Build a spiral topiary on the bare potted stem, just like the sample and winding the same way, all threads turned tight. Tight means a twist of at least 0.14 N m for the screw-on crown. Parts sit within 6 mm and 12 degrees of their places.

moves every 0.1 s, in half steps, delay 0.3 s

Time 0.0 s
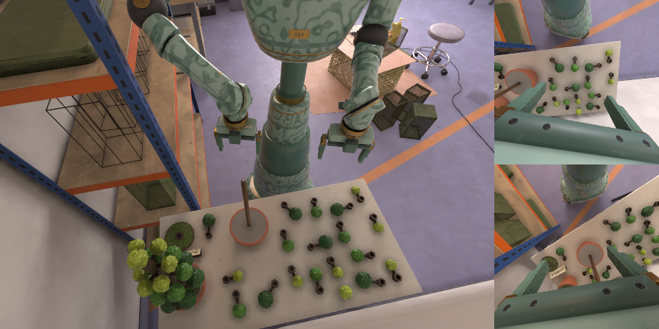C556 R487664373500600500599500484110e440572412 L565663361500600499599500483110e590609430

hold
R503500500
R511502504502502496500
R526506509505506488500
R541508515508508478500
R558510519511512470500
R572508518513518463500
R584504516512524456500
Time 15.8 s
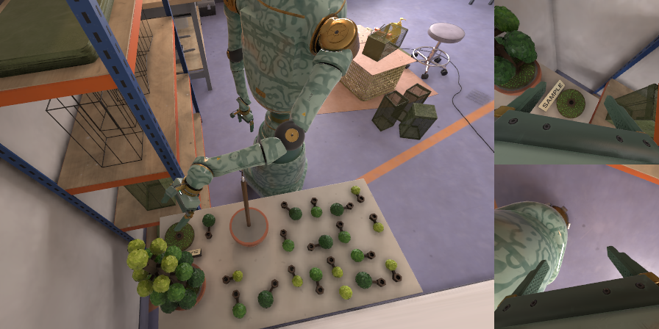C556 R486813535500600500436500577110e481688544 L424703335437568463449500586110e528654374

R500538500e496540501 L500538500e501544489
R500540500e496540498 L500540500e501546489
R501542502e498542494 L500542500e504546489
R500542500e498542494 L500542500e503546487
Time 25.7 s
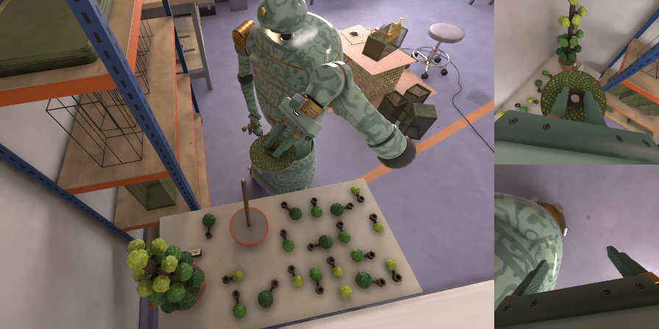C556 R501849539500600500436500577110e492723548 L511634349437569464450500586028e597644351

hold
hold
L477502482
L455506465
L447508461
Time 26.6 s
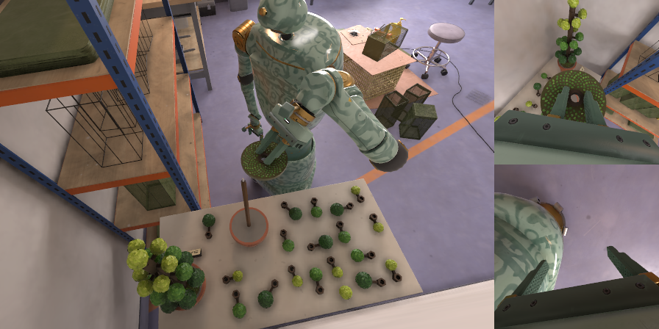C556 R501849539500600500436500577110e492723548 L503635344438569464450500586028e590645350

L463508471
L475512482
L488514492
L497518497
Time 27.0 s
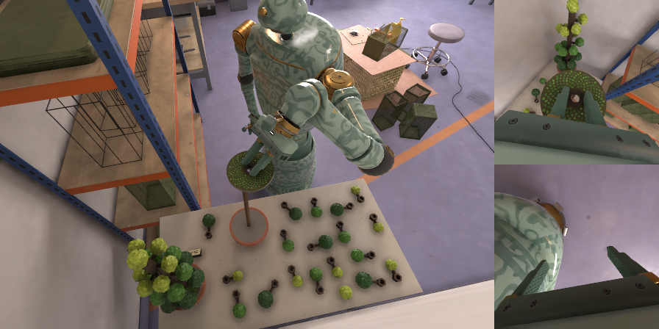C556 R501849539500600500436500577110e492723548 L493637336438569464450500586028e580648348

L500522500
L500524500
L501526502
L501536502
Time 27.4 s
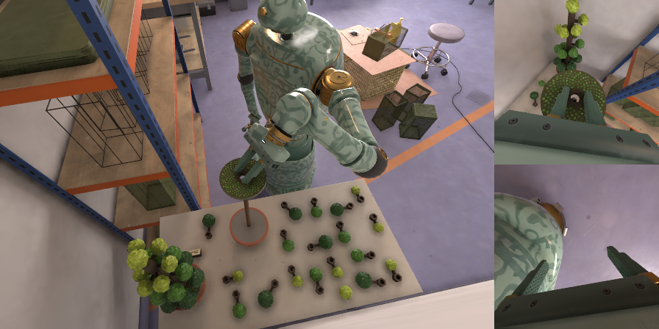C556 R501849539500600500436500577110e492723548 L490641334437569463450500586028e580650348

L501548502
L502574499
L502596499
L501608502
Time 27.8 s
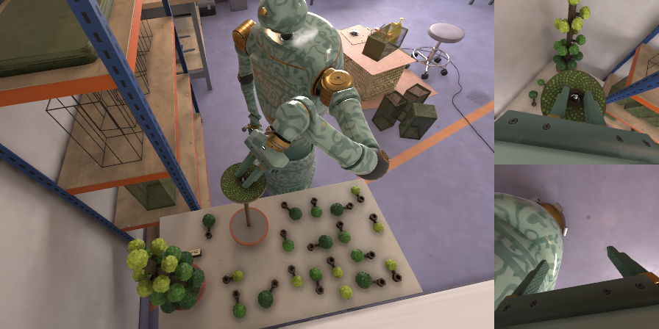C556 R501849539500600500436500577110e492723548 L490646334437569463450500586028e582653348

L501610502
L501608502
L501608502
L501608502
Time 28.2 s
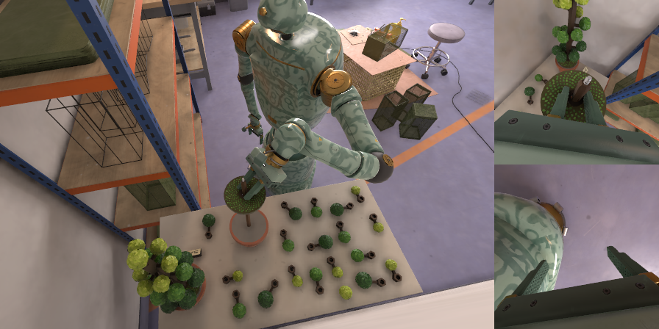C556 R501849539500600500436500577110e492723548 L490669334437569463450500586028e592663351

L501610502
L502610499
L500608500
L501608502
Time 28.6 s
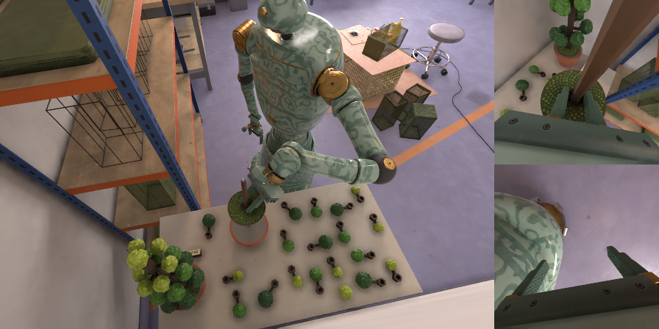C556 R501849539500600500436500577110e492723548 L490690334437569464450500586028e596668353

L501604502
L501578502
L503548500
L501526502
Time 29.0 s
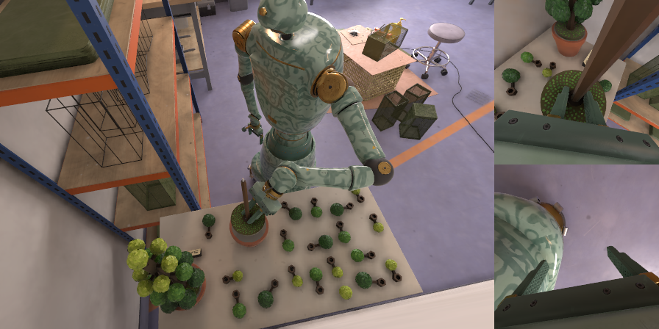C556 R501849539500600500436500577110e492723548 L490717334437569464450500586028e597678357

L500514500
L500508500
hold
hold
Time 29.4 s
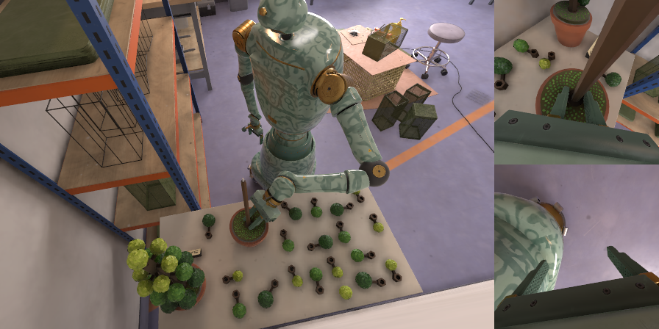C556 R501849539500600500436500577110e492723548 L490727334437569464450500586028e597681358

L501502502502500499517
hold
hold
hold
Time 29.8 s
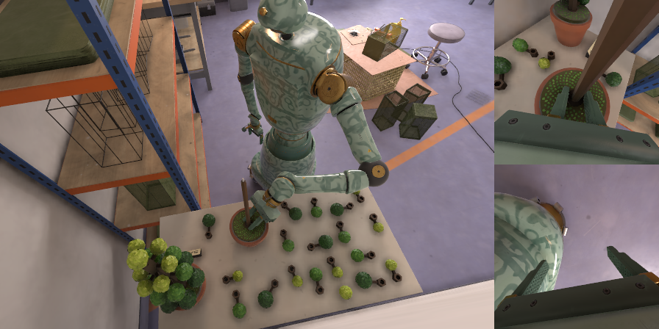C556 R501849539500600500436500577110e492723548 L490727334437569464450499586039e597682358

L508490504
L523468512
L535448517500496500500
L547442515500490500500
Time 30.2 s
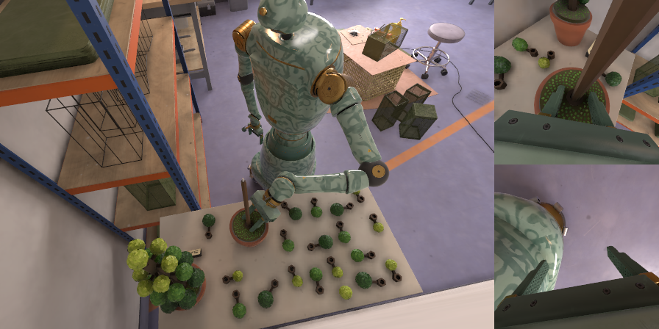C556 R501849539500600500436500577110e492723548 L491727334437569464450499586045e598681358

L550456497500480500500
L550486469500472500500
L543510448497466500500
L534522438497464500500
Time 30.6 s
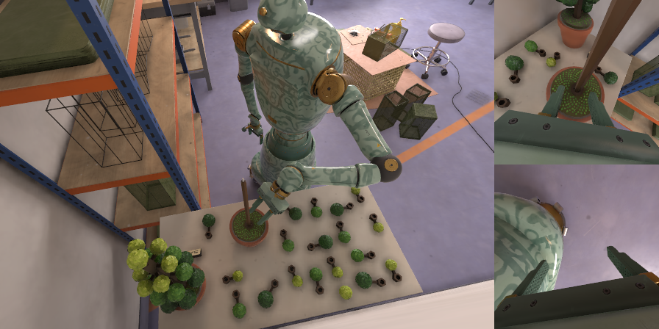C556 R501849539500600500436500577110e492723548 L501716336440569459443499582045e606672358

L527526433498464501500
L521528432500466500500
L517528433500464500500
L516526435500464500500
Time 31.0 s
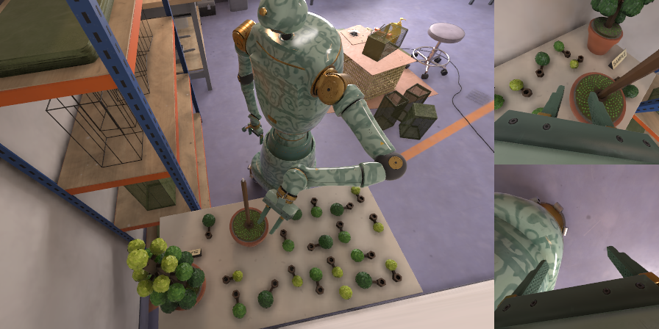C556 R501849539500600500436500577110e492723548 L507719325451568446426500567045e607672358

L516528435499464498500
L514530436499464498500
L514534439500464500500
L514538442500466500500
